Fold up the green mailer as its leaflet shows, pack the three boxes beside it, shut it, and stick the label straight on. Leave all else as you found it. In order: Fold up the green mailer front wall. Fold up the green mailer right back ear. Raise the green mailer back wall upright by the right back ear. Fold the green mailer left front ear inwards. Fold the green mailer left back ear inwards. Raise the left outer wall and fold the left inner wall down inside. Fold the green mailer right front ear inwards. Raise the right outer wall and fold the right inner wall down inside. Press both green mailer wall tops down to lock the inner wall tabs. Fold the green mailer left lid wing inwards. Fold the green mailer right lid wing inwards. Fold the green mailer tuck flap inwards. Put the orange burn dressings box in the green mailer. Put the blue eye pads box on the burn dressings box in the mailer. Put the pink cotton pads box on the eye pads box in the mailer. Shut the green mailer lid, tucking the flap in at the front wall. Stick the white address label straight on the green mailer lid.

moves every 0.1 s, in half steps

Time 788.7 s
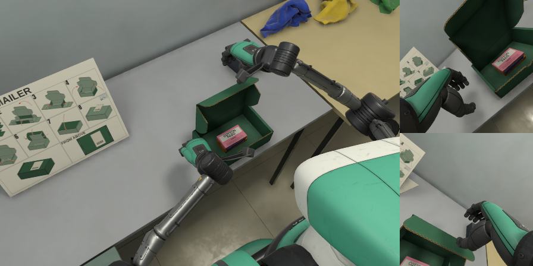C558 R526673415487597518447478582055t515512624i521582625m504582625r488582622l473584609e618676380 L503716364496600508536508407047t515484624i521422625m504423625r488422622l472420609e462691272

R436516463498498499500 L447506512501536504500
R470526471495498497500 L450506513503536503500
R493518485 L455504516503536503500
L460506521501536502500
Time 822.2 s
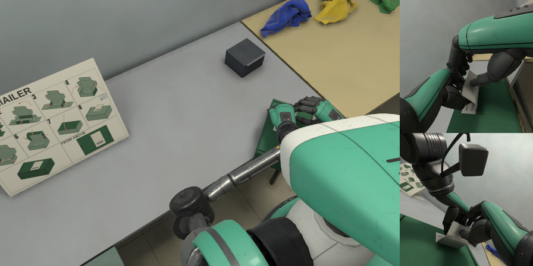C558 R585710404438563547450422538019t515532624i522570627m504562625r487562622l473564609e676681308 L576721406510591540503539408007t515464624i521442626m504442625r488442622l472439609e499700320

Rt500499500i501505501 L485502507e483482512
Ri500502500 L483502507e483486507
Ri500499500 L481504508e487492504
Ri499494499 L487502506i500500501
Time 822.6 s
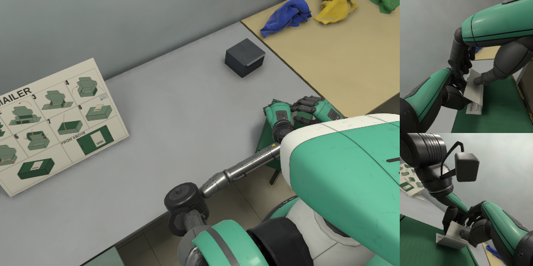C558 R585709404438563547450422538020t514531624i522571627m504562625r487562622l473564609e676681308 L573722407509591540502540408006t515464624i521443625m504442625r488442622l472439609e496697321

Ri499491498 L494500502i500499501
Ri499492498
Rt501500500 Lt499500500
Ri500498500
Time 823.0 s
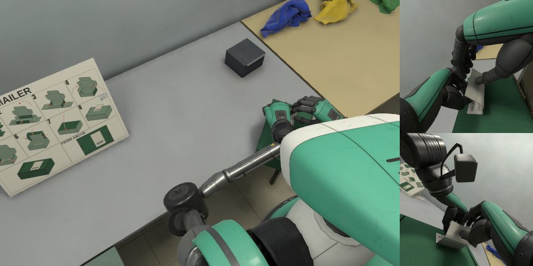C558 R585709404438563547450422538016t514531624i521562625m504562625r487562622l473564609e676681309 L573722408508591540502540408007t515464624i521442626m504442625r488442622l472439609e495697321

Rt502500500 L500504500
L500508500
L500510500
L498512501
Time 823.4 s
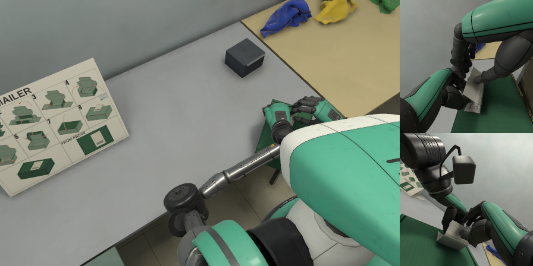C558 R585709404438563547449422538015t515532624i521562625m504562625r487562622l473564609e676681309 L573723407509591540502540408004t515462624i521442626m504442625r488442622l472439609e495697321

hold
R501500502 L499512502t499504501
Rt500500501 Lt499506502
Rt500500501 L498512501t499507502
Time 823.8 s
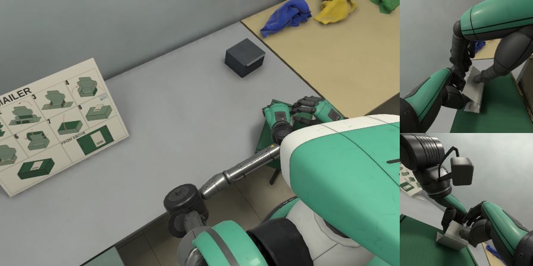C558 R585709404438563547450422538015t515531625i521562625m504562625r487562622l473564609e676681309 L573723407509591540502540408002t515459623i521442626m504442625r488442622l472439609e495698321

Rt500501500 Lt499509502
Rt500500499 L499512502t499510503
Rt500500499 Lt499511503
Lt499512503
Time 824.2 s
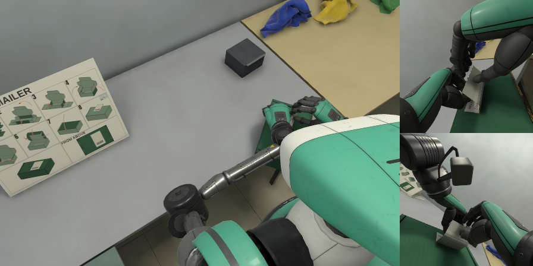C558 R585709404438563547450422538015t515532624i521562625m504562625r487562622l473564609e676681309 L573723407509591540502540409002t515459623i521442626m504442625r488442622l472439609e495698321

Rt500498500i500502500m500501500r500501500l500502500 Lt499513503
R506504500t500492500i500507500m500507500r500507500l500507500 Lt499514503
R516508497t500487500i500512500m500512500r501510500l500511500 Lt499514503
R520510496t500489500r500510500l500510500 Lt499515503
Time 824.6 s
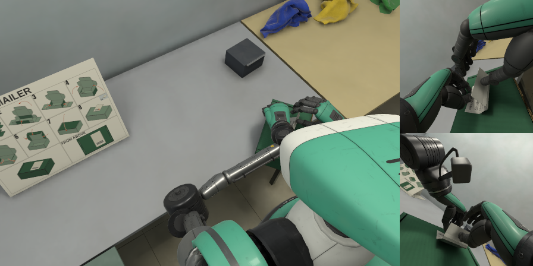C558 R586710403438563547450422538029t515524624i521569625m504569625r487569622l473571609e676681307 L573723407509591540502540409003t515460623i521442626m504442625r488442622l472439609e495698321

R520510496m500505500 Lt499516504
R520510496l500502500
R520510496 Lt498517504
R518512497
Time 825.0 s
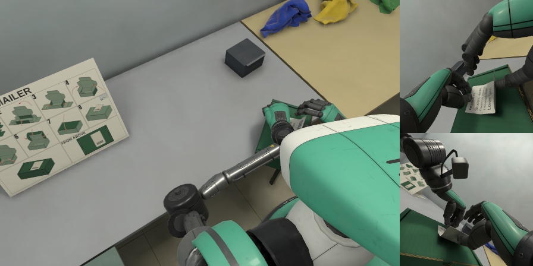C558 R591712402438563547450422538041t516518624i521574625m504574625r487574622l473576609e675680303 L573723408509591541502541409003t515461624i521442626m504442625r488442622l472439609e495698321

R516512499 Lt498518503
R516512499t498500500 Lt498519503
R518512497
R518510497t496501500 Lt498520503
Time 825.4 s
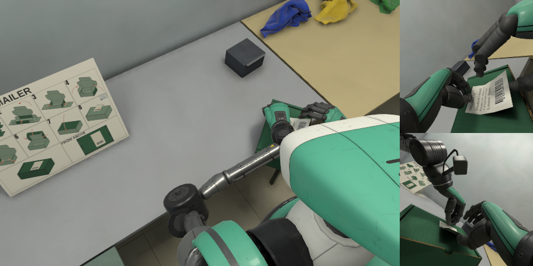C558 R595715400438563547450422538041t516518624i521574625m504574625r487574622l473576609e674680301 L573723408509591541502541409004t515461624i521442626m504442625r488442622l472439609e495698321

R518510499
R518508497t500502500 Lt498521502
R517508495t501501500
R511504496 Lt498521503
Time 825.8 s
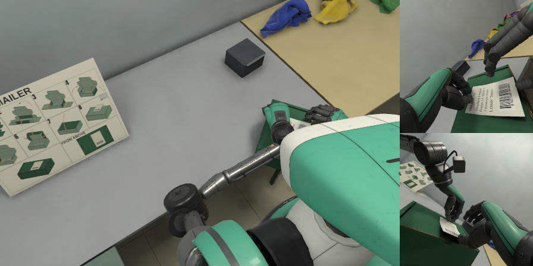C558 R599717399438563547449422538039t515519624i521574625m504574625r487575622l473576609e674680298 L573723408509591541502541409005t516462623i521442626m504442625r488442622l472439609e495698321

R504502499 L499514498t498521503
Lt498522504
hold
R500500500 Lt497522503
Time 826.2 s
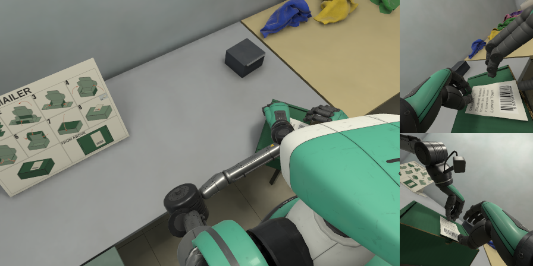C558 R599717399438563547449422538039t515519624i521574625m504574625r487575622l473576609e674680298 L573722408509591541502541409006t516463624i521442626m504442625r488442622l472439609e495698321

R507504489 Lt497522503
R515510474
R513516467
R505520467
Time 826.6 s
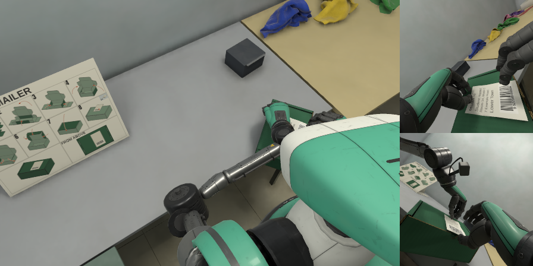C558 R601719393438563547449422538039t515519624i521574625m504574625r487575622l473576609e672678293 L573722408509591541502541409006t515463624i521442626m504442625r488442622l472439609e495698321

R495526470
R489530472
R485526479
R483518491
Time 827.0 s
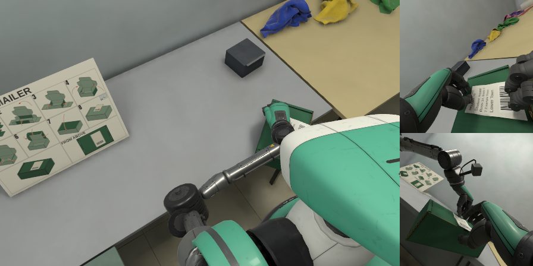C558 R598725388438563547449423538039t515519624i521574625m504574625r487575622l473576609e669680289 L573722408509591541502541409006t515463624i521442626m504442625r488442622l472439609e495698321

R483510499 L496514499t497521503
R483506505 L494512500
R482502510 L489510504
R480500510 L481506506
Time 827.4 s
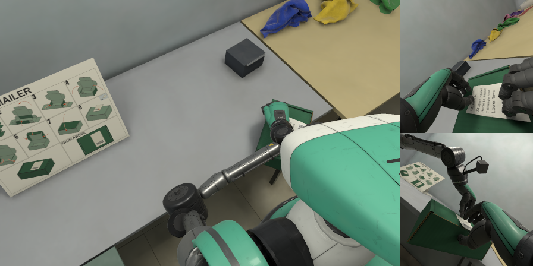C558 R595726389438563547449423538040t515519624i521574625m504574625r487575622l473576609e669682290 L572722408509591540502540409009t517466625i521442626m504442625r488442622l472439609e495697321

R478498511 L475504508t495518502
R474500512 L472504511t495515502
R471500515t501502500 L471506513t495511501
R469500516t501503500 L469506514t496508501
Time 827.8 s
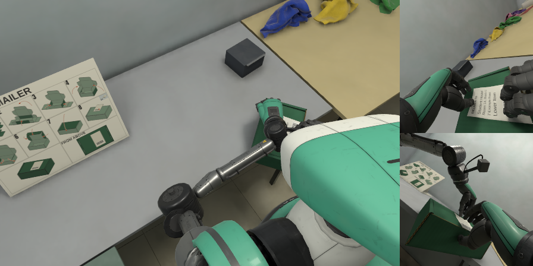C558 R590726392438564546449423538041t515518624i521574625m504574625r487575622l473576609e669684294 L566721411509591540502540408016t514473626i521442626m504442625r488442622l472439609e492696321

R469500516 L467506514t497505501
R469500516 L467504514t498503501
R469500516t500503500 L469502514t498501500
R471500515 L469502514t499500500
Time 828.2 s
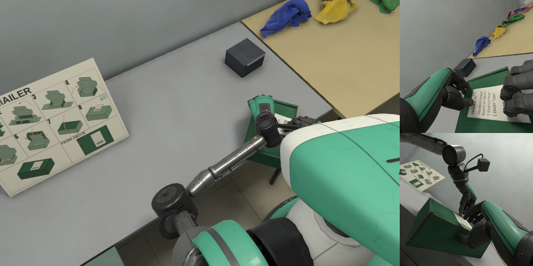C558 R583727395438563546449423538039t515519624i521574625m504574625r487575622l473576609e669688299 L560721414508591540502540408015t512472626i521442626m504442625r488442622l472439609e488695320

R480500508t500503500 L478500511t500498499
R490500503 Lt501497499
R498500501 L498500501t502495499
Lt502494499e497494503
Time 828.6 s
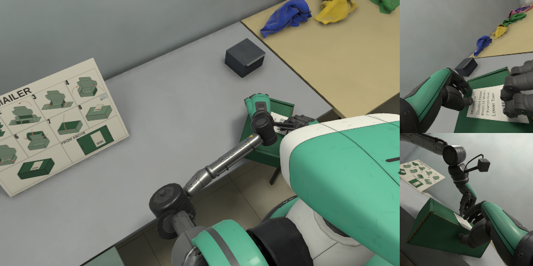C558 R581727396438563546449423538038t515521624i521574625m504574625r487575622l473576609e669690301 L558721415508591540502540408011t513468625i521442626m504442625r488442622l472439609e487695320

Rt500501500
Rt500499500 Lt501497499
hold
R503498495t500498500 L494484502
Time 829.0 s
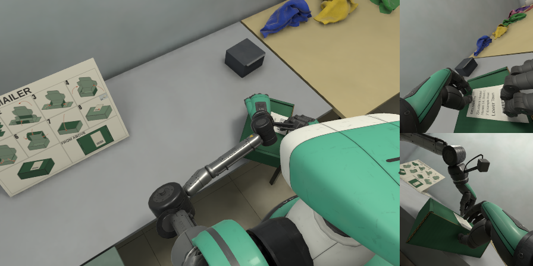C558 R581727396438563546449423538038t515521624i521574625m504574625r487575622l473576609e669690301 L558721415508591540502540408007t515464624i521442626m504442625r488442622l472439609e486694320

R505496488 L487464504
R502496479 L476460503500506500500
R496498474 L467470502501516502500
R494500473 L459480502503526503500
